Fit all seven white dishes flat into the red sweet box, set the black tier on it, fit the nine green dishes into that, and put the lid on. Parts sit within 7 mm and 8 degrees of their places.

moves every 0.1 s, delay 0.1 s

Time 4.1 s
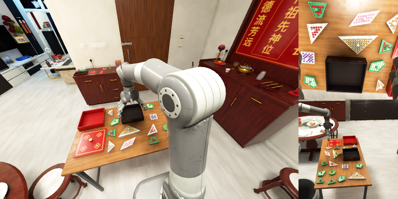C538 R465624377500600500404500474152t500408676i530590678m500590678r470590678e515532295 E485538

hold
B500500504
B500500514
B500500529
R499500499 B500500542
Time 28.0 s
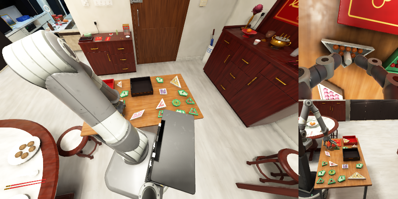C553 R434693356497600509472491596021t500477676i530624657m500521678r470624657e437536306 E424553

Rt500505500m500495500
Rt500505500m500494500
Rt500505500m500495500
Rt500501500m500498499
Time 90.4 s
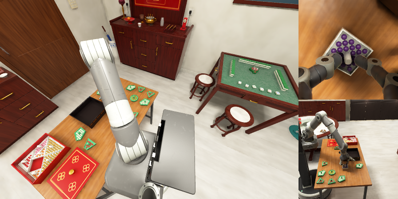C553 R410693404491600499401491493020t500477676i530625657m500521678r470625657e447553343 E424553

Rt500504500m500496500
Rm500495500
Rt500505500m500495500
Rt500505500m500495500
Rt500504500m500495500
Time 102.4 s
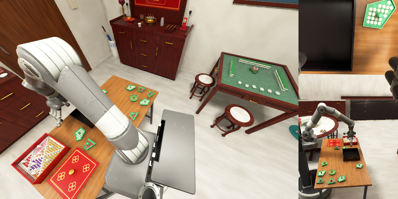C553 R354661347499600498453498412144t500415676i530611668m500582678r470582678e432541314 E424553

R520509535501499499500
R514512525
R509513516
R504508507
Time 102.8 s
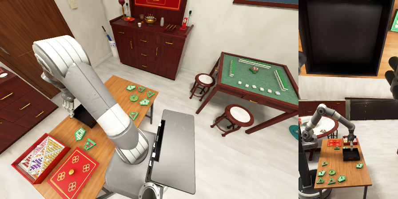C553 R363664363500600499455499411144t500415676i530611668m500582678r470582678e434543320 E424553

hold
hold
Ri500503497
Ri500494504
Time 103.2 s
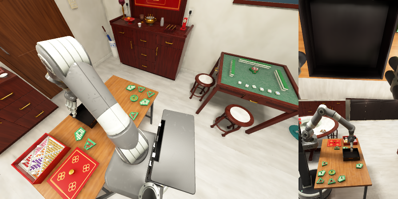C553 R364666365500600500455500411144t500415676i530611668m500582678r470582678e434543321 E424553

Ri500501500
Ri500503498
Ri500503498
Ri500497501
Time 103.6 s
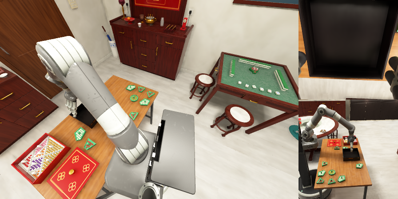C553 R364666365500600500455500411144t500415676i530609669m500582678r470582678e434543321 E424553

Ri500498501
Ri500498501
Ri500494503
hold
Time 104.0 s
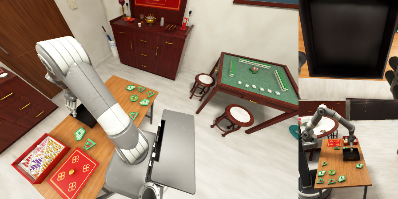C553 R364666365500600500455500411144t500415676i530608670m500582678r470582678e434543321 E424553

Ri500494503
Ri500494502
Ri500494503
Ri500494502
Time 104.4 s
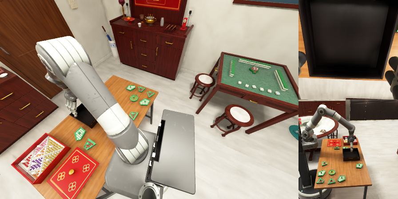C553 R364666365500600500455500411144t500415676i530600674m500582678r470582678e434543321 E424553

Ri500494502
hold
Ri500495501
Ri500495501
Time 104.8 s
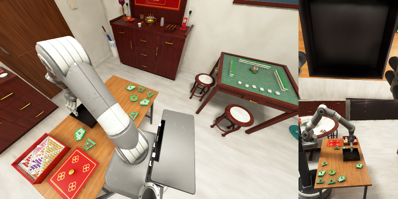C553 R364666365500600500455500411143t500416676i530593676m500582678r470582678e434543321 E424553

Ri500495501
Ri500495501
Ri500495501
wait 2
R500513500
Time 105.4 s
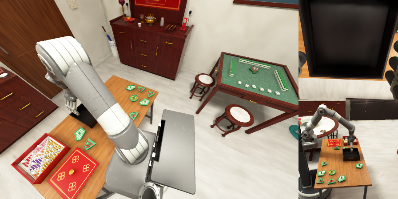C553 R364666365500600500455500411143t500416676i530583678m500582678r470582678e434543321 E424553

R500526500
R500535499
R500537499
R501537499
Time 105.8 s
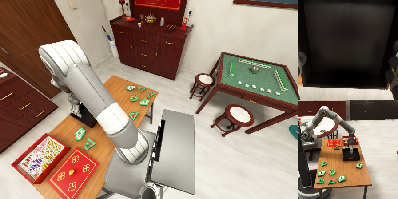C553 R364676365500600500455500411143t500416676i530583678m500582678r470582678e431547324 E424553

R501535500
R500528500
R500520500
R500510500
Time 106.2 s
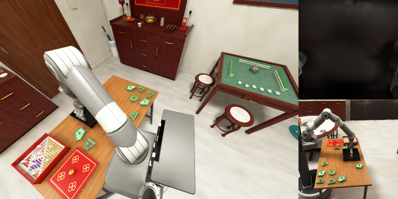C553 R364692365500600500455500411143t500416676i530583678m500582678r470582678e425554329 E424553

R500503500
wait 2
Rt500493499i500508498m500506499r500506499
Rt500488497i500509498m500507499r500507498
Ri500508498m500507498r500507498
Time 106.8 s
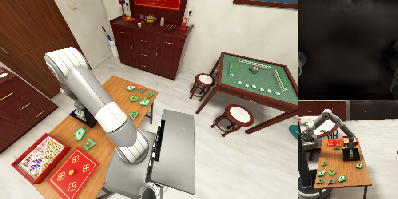C553 R364694365500600500455500411146t500414676i530584678m500584678r470583678e424555329 E424553

Rt500490496i500507498m500507498r500507498
Rt500491496i500507497m500507498
Rt500491495i500507497r500505499
Rt500489494i500509496m500505499r500505499
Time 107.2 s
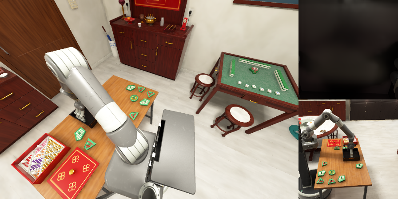C553 R364694365500600500455500411152t500404674i530593676m500593676r470593676e425555330 E424553

Rt500487491i500510495m500507497
Rt500484490i500512494m500509496r500507498
Rt500481489i500514493m500513494r500510495
Rt500480489i500515492m500515492r500514493
Ri500516492m500516491r500516491
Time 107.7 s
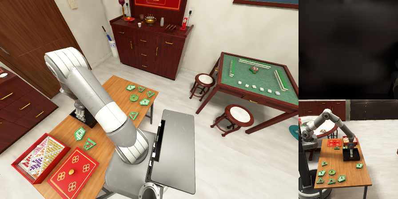C553 R364694365500600500455500411152t500405672i530594676m500594676r470594677e424555329 E424553

R500498499
R500487499
R498473497t500483492i500508496m500508497r500510495
R494460490t500480490i500509495m500507497r500511494
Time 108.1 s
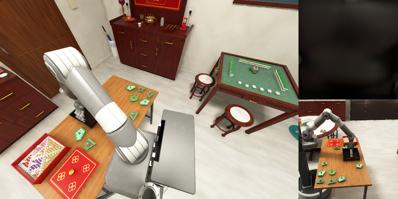C553 R364692364500600500455500411152t500408674i530596675m500596675r470597675e425554328 E424553

R489454480500499500500t500477487i500511494m500508496r500513493
R480459467t500472482m500513493r500515491
R473469455t500473483i500514493m500516491r500516491
R469481448i500515492
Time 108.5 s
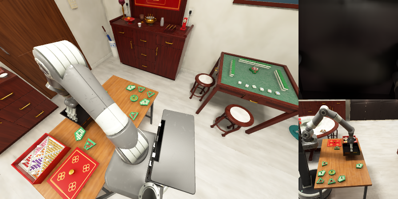C553 R359675356500600500456500410152t500407675i530596675m500596676r470596675e429546320 E424553

R468490446
R468495446500499500500
R468498445
R468499445500499500500
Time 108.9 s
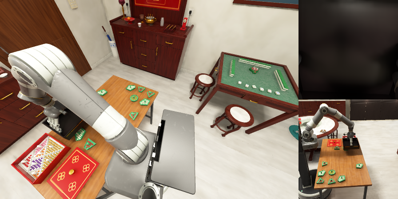C553 R345669333500600501456501410152t500407675i530596676m500596676r470596675e424545310 E424553

R468499445
R468499446500499500500
R468499445
R468500446
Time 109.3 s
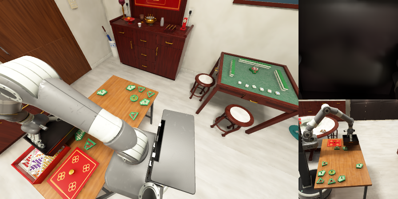C553 R331669309501600501457501410152t500407675i530596676m500596676r470596675e414549301 E424553

R470502449500499501500
R474505456
R479507463
R485510474
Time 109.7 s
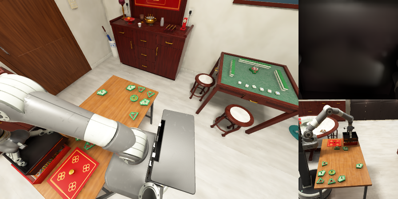C553 R318671287501600502457502410152t500407675i530596676m500596676r470596675e405556292 E424553

R491512484
R496507493
R499501499
hold
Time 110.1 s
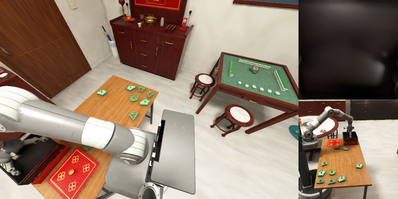C553 R313676278501600501457502410152t500407675i530596676m500596676r470596675e400561288 E424553

hold
hold
hold
R500501499500500499500
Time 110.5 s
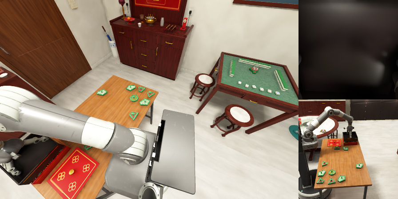C553 R313676278500600501457501410152t500407675i530596676m500596676r470596675e400561288 E424553

R499504499
R499506499
R500505500
R501504500
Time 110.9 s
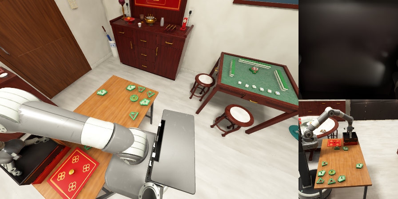C553 R312678278501600501457502410152t500407675i530596676m500596676r470596675e399563288 E424553

R500503500
R500503500
R501502501
R501501501
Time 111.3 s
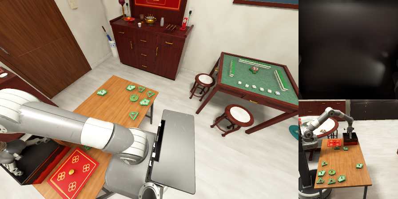C553 R312680278501600501457502410152t500407675i530596676m500596676r470596675e398564288 E424553

R500501500
R500501500
R500501500
hold
